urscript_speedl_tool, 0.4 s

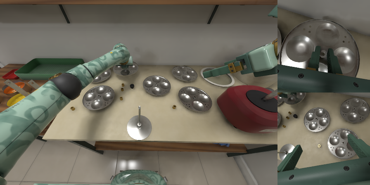R 277 191 267, -30 77 56, 88 -1 47, 110. L -97 396 590, -3 78 63, 100 0 6, 17. Base. Camera 469, 0 77 64, 100 0 0

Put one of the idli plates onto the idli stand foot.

speedl(in_tool([0.000, 0.000, 0.000, 0.00, 0.00, 0.00]), a=5) # right
rq_move(0) # right
speedl(in_tool([-0.010, 0.006, -0.032, -0.07, 0.00, 0.09]), a=5) # left
rq_move(253) # left
set_base([0.000, 0.000, 0.000])
